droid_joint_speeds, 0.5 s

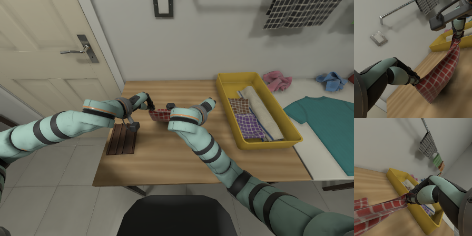R joints 36 0 -36 117 18 -161 139, 471 -113 158, 44 -17 -88, 51 -76 40, 0, tips 13 40 104, 19 44 106, 3 38 106. L joints 48 60 -45 134 48 -70 84, 470 101 169, 26 -31 -91, -88 32 -36, 0, tips 12 -39 105, 19 -43 106, 3 -38 105. Torso joints 235. Base. Head 0 46. Camera 143 1 551, 59 0 -81, 0 -100 0

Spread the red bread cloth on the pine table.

[-0.11, 0.08, -0.13, 0.14, -0.13, 0.12, -0.09, 1.00, 0.000, 0.000, 0.000, 0.000, 0.000, 0.000, 0.000, 0.000, 0.000, -0.09, 0.02, -0.01, 0.09, -0.10, 0.03, -0.01, 1.00, 0.000, 0.000, 0.000, 0.000, 0.000, 0.000, 0.000, 0.000, 0.000, 0.001, 0.000, 0.000, 0.000, 0.00, 0.00]
